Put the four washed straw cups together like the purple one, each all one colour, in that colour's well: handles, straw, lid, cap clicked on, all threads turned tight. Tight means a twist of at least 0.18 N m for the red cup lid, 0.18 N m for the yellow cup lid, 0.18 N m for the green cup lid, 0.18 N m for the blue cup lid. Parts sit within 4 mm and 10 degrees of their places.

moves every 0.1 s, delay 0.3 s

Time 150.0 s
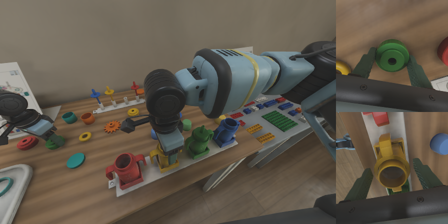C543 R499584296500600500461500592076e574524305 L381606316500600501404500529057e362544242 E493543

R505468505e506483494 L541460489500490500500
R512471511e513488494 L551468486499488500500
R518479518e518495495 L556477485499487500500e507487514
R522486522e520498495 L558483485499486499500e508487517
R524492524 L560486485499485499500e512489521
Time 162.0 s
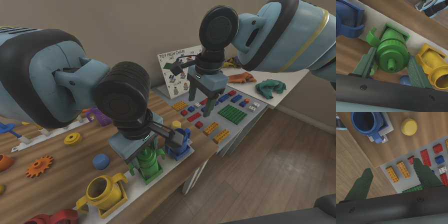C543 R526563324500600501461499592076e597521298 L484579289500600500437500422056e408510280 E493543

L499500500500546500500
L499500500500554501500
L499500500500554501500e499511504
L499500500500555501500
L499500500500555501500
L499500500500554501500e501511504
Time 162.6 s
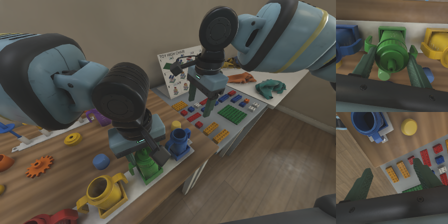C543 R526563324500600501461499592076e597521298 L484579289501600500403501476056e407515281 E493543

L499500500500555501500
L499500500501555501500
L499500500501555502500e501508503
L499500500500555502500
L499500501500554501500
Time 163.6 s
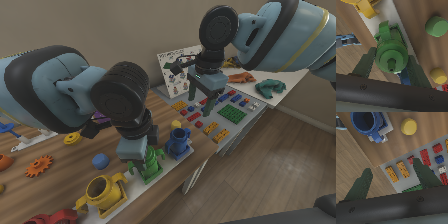C543 R526563324500600501461499592076e597521298 L483579289500600500525500597056e407527285 E493543

L499500500500555500500
L499500500500554501500e502509502
L499500500500552501500
L499500500500544501500e502504501
L499500500500534501500
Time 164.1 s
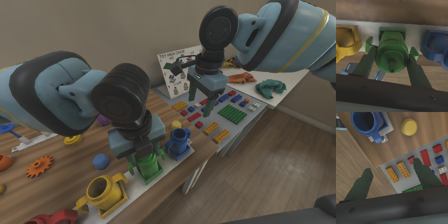C543 R526563324500600501461499592076e597521298 L484580289501600500596499527056e407533286 E493543

L499500500500523502500
L499500500500515502500
L499500500500511501500
L498500500500510501500
L498500500500510501500
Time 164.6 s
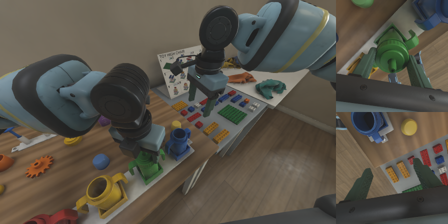C543 R526563324500600501461499592076e597521298 L484580289501600500593499462056e407535286 E493543

L499500500500511502500
L499500500500511502500
L498500500500510501500
L498500500500510501500
L498500500500511501500e501498500
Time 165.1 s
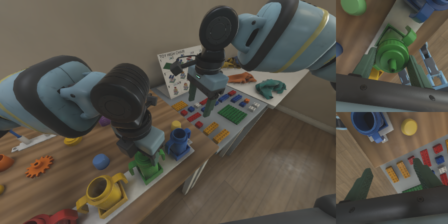C543 R526563324500600501461499592076e597521298 L484580289501600500583499444056e407536287 E493543

L499500500500511502500
L499500500501510502500
L500500500500497499500
hold
hold
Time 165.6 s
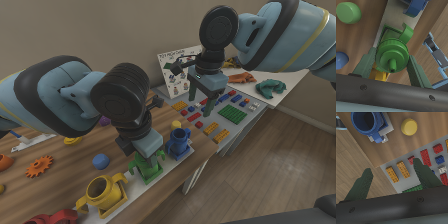C543 R526563324500600501461499592076e597521298 L484580289501600499571499429056e408536287 E493543

L500500500
hold
L500500500500497500500
L500500500500491500500
L500500500500490500515
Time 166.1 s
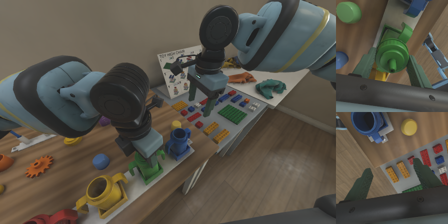C543 R526563324500600501461499592076e597521298 L484580289502600500573499432056e407537287 E493543

L500500500500494500500
hold
hold
R496501499500501500492 L500493500
R488503498500502500500 L500478500
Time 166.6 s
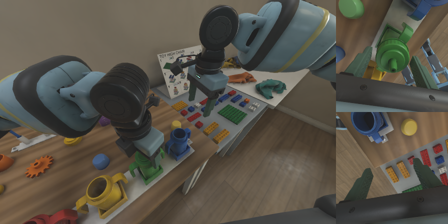C543 R526563324500600501461499592076e597521298 L484580289501600500581499441071e407536286 E493543

R480506497500503500500 L493466501e496478496
R473508496500505500500 L480463503500498501500e483466486
R468509495499507500500 L464469507500495501500e469473479
R466508494500507500500 L449482510500491501500e457492474
R467509495500508500500 L440494512500488501500e452502469
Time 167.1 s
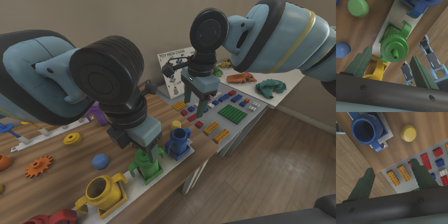C543 R518565322500600501466499594068e590520300 L480566289501600500581499442071e404526283 E493543

R467509495500508500500 L438499513500486501500e454497463
R467508495500509501500 L439499513500483501466e457499461
R468509494500509501500 L439499512500479500500e464505463
R468510495500509500500 L439500513500477500500
R468511495501509500500 L438500513500476501500
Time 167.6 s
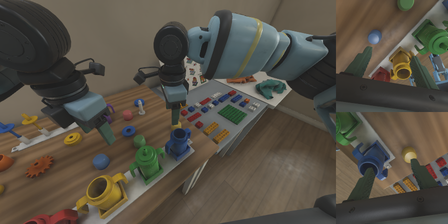C543 R500570320500600500481500598068e574521304 L449562296500600500593500463065e380525266 E493543

R469513495501509501500 L439500512500476501500
R470514495500508501500e472503500 L440499513500476500500e482505470
R472516495500508500500 L440499513500476500500
R473519496500508500500 L438499513501475501500
R476522496500507501500 L438500513500476501500
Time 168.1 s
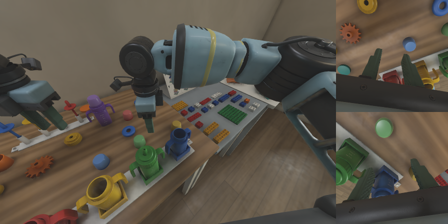C543 R483576317500600500498500600068e558523305 L415562303500600499600500508037e366529248 E493543

R482524497501506501500 L439500513500477500500
R488523499501505500500 L440500513501478500500
R494519499500503500500 L439500514501479501500e499499497
R498512499 L441503514500482501500e501498501
R500505500 L446506513500485501500e503498507
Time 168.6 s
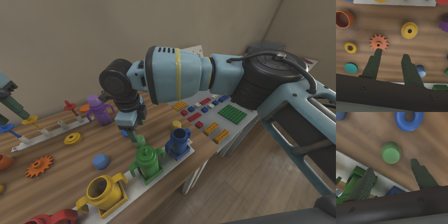C543 R471588315500600500511500599068e547529305 L381562310500600500586500551037e362533240 E493543

L455510511500487501500
L469513508501491501500
L484512505501495501500
R500500500500501500500 L494507503
hold
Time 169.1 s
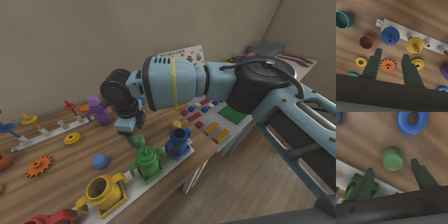C543 R471591315500600500512500599068e546530305 L354566315500600500569500572037e363532242 E493543

L501500501
hold
hold
R500510501e500502500 L501510500500500499500
R499520502e499506500 L502519499
R499522502 L501520500
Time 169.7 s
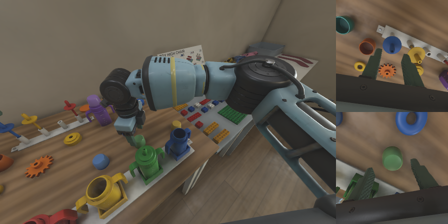C543 R471591315500600500512500599068e546531305 L352568316499600500568501573037e363533242 E493543

R500519500 L501516500
R500517500 L500514500
R500512500 L500511500
R500508500 L500508500
R500505500 L500504500
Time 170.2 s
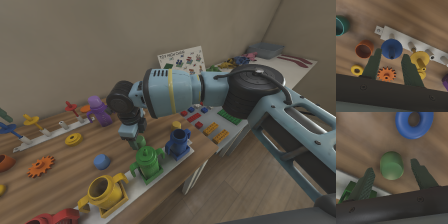C543 R470602316500600500513500599068e545537306 L353578316500600500568500573037e362537241 E493543

hold
hold
R500499500500499500475 L500500500500500500471
hold
R500500500
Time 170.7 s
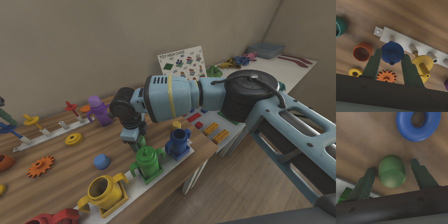C543 R470606316500600500513500599068e545538306 L353581316500600500568500574037e361538240 E493543

hold
hold
hold
hold
hold
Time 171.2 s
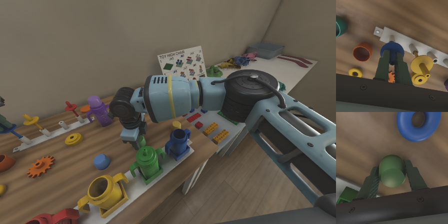C543 R470605316500600500512500599047e545538306 L353581316500600500568500574011e361538241 E493543

R500491500 L500484500
R501480500 L501466500
R505471502 L504450499
R511468505 L510443499
R518470510 L527447498500501500500e507479507
R524475513500501500500e523485501 L544458497e506477503
R529480515e526487501 L555471497500501500500e505480501
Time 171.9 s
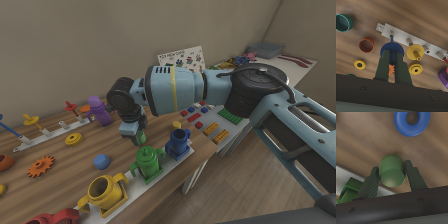C543 R473594317500600500512500599047e548533306 L355561316500600500568500574011e364532244 E493543

R531484517500500500500e528491501 L561480497e506482503
R531488517e527495501 L562488497500501500500e507487507
R532489517e527496500 L564493497e509490512
R532491518e527496499 L565496497499501499500e511491515
R532492518 L564498497499501499500e513491517
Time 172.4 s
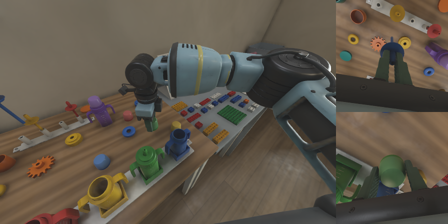C543 R488584325500600500512500599047e562527307 L384546314500600501569500572011e367521246 E493543

R533492518 L565499497500501499500e516490520
R533493517 L565500497500502499500e519489522
R533492518 L565501497e523487524
R532493518 L564501497500501500500
R532492518 L564500497500501500500
